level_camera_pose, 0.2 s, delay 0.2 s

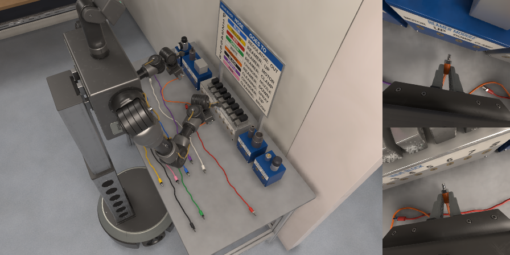R 99 1364 1009, 27 95 14, 40 3 -92, 14. L -73 1361 1338, 26 95 16, 53 0 -85, 14. Base. Camera 1437, 0 82 58, 100 0 0
R525841502527595514540503408014 L482840584526595516553500415014 B500500500

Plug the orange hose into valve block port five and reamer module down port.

R529845508526595515545502411000 L489845585527595514546500411000
